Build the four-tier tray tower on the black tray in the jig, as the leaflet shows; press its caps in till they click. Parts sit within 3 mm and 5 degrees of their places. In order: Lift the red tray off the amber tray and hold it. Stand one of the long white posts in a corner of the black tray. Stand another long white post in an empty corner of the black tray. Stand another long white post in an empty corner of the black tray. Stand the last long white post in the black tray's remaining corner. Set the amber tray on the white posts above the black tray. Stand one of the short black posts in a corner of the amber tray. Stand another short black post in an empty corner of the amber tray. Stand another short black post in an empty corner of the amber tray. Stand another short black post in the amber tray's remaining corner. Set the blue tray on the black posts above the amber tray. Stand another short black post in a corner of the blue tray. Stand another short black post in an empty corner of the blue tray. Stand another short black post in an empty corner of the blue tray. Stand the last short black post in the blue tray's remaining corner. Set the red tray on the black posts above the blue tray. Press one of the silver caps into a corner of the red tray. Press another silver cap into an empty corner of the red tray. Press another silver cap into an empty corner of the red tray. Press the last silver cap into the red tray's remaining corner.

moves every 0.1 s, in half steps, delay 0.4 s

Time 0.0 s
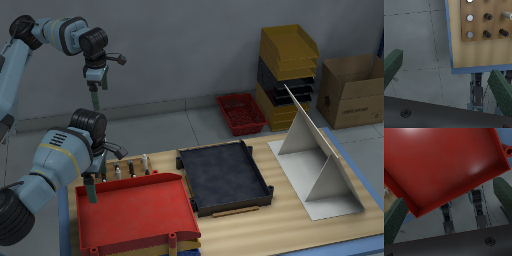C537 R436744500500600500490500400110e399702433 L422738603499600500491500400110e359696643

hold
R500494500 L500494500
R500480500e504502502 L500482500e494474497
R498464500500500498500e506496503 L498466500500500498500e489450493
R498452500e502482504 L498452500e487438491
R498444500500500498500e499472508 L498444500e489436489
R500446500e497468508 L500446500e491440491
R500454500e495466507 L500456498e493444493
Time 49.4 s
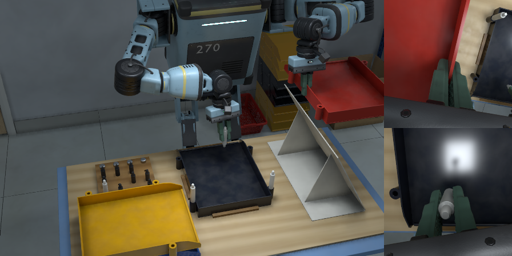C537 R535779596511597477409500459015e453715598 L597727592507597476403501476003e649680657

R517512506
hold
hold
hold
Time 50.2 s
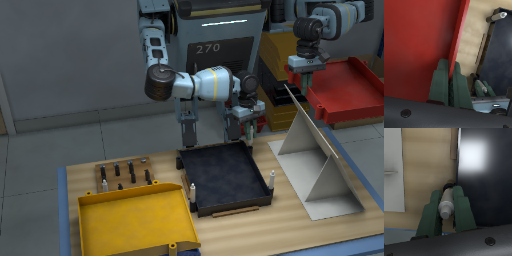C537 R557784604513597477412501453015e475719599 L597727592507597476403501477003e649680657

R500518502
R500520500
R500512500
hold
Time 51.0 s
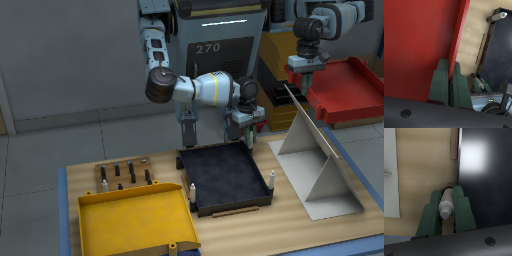C537 R557790604513596477412500453015e476723599 L597727592507597476403501476003e649680657

hold
R498490500
R498472500
R498444500
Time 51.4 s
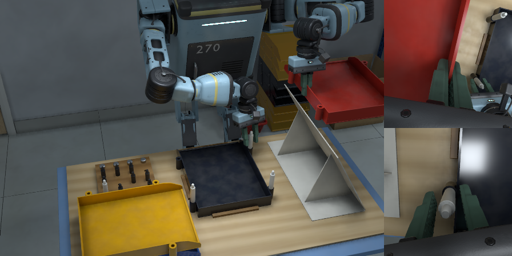C537 R557790604513596477412500453032e476723599 L597727592507597476403501476003e649680657

R496416498
R483404492
R460410482
R437430472502504502500
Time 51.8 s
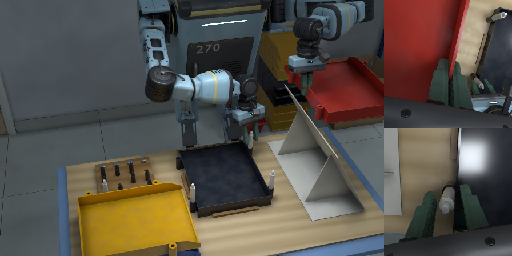C537 R557784604513596476412500453032e475719599 L597727592507597476403501477003e649680657

R416454464502508502500
R407476459500510500500
R403492457500510500500
R401502458500508500500
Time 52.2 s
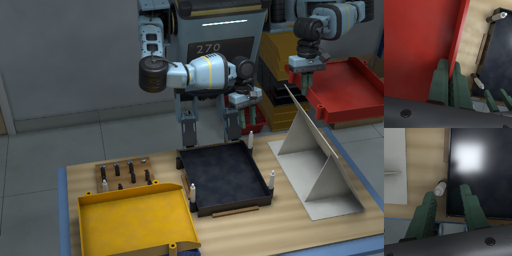C537 R551766601513596476411500454032e470711597 L597727592507597476403501477003e649680657

R401510458500508500500e404496524
R403514457500508502500e408496529
R403516457500508502500
R403514457500508500500
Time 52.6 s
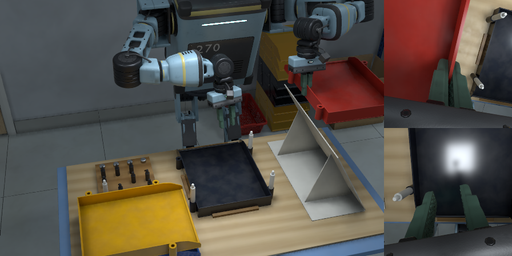C537 R528762591511596476408501461032e444707599 L597727592507597476403501477003e649680657

R401518458500508500500
R403514455500508500500
R403514455500508500500
R403514457500508502500
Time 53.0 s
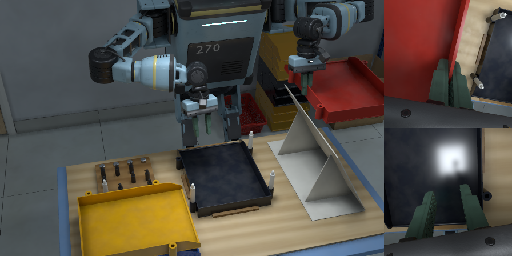C537 R506765582509597476406500466032e424707607 L597727592507597476403501477003e649680657

R403516457500508502500
R403516457500508500500e456494543
R403516457500508500500
R403514455498508500500
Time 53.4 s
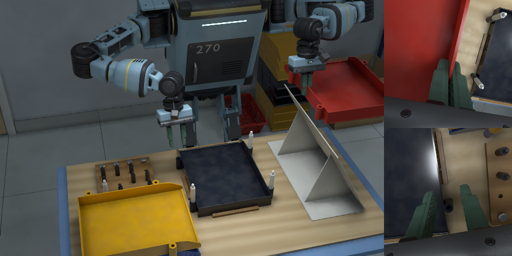C537 R487768573508597475404500471032e413708615 L597727592507597476403501477003e649680657

R403516457500508500500
R403514455500508500500
R403516455500510500500
R403520457500510500500
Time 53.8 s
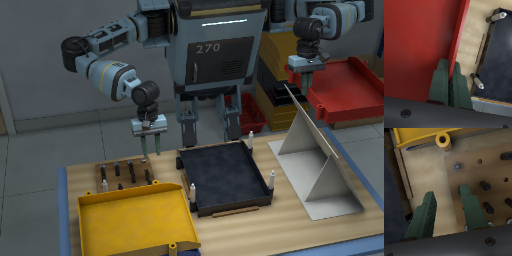C537 R466772564506597475403500477032e403707624 L597727592507597476403501477003e649680657

R405522457498508500500
R422524466498506502500
R449524477
R475518488
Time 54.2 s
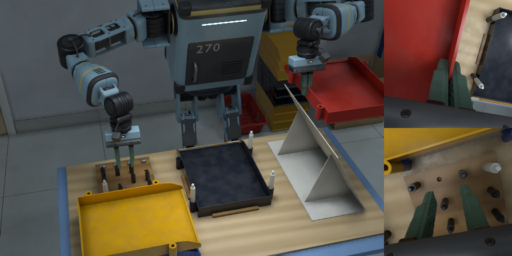C537 R444775554505597475401500483032e398708630 L597727592507597476403501476003e649680657

R492508497
hold
hold
R500526500500500498500
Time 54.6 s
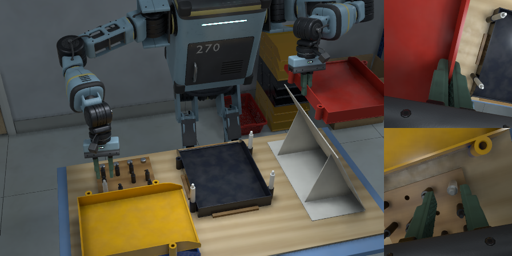C537 R429781547503597475401500487032e398710631 L597727592507597476403501476003e649680657

R500550500e507508491
R500558500
R500550498
R500546502
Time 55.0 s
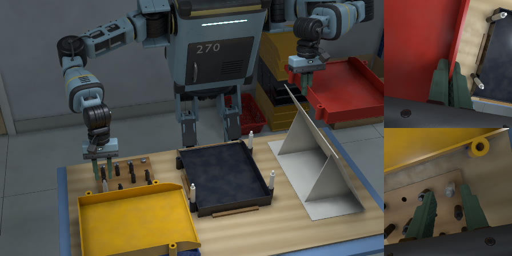C537 R429781547503597474401500487032e398710631 L597727592507597476403501476003e649680657

R500534500
R500518500
hold
hold
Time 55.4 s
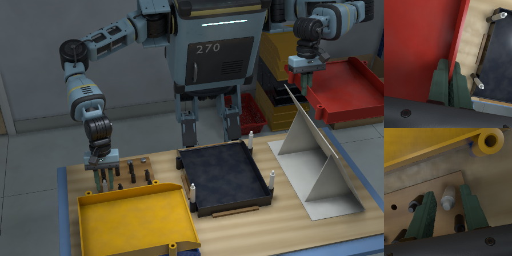C537 R429795547504597475401500486032e400714629 L597727592507597476403501476003e649680657

R500500502500500500468
hold
R498500500
hold
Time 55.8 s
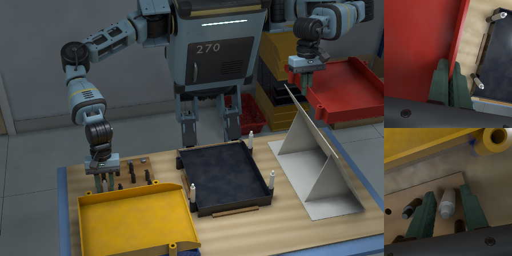C537 R429797547504597474401500487032e401714628 L597727592507597476403501477003e649680657

R500496500
R500482500
R502462502
R511434507
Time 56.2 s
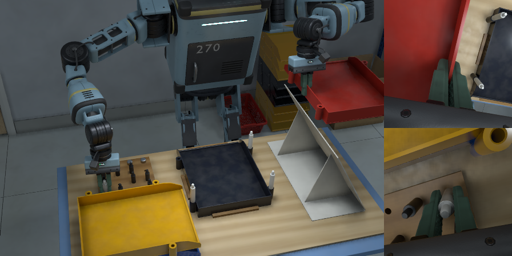C537 R429797547504597474401500487015e400714628 L597727592507597476403501476003e649680657

R524416516
R545422532500498500500
R565442546502496500500
R578464555502494500500
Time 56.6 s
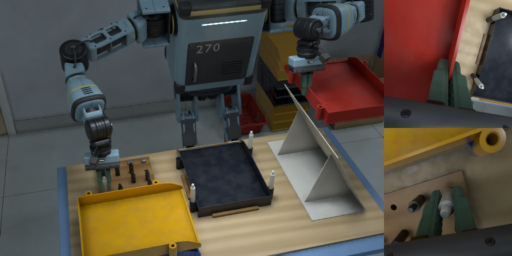C537 R429791548504597474401500487015e400713629 L597727592507597476403501477003e649680657

R584482558500492500500
R588498557500492500500e507496489
R588506559502494500500e512498481
R588510559502494500500
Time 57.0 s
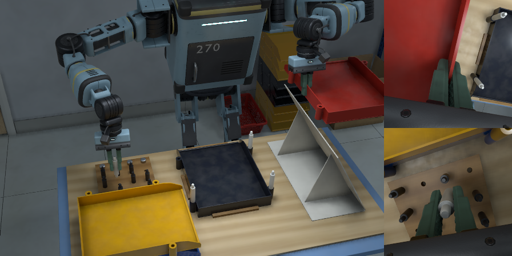C537 R441776555504597474401500485015e396708633 L597727592507597476403501476003e649680657

R586514560500494500500
R586514558500494500500
R586518558500492500500
R584518556500492500500
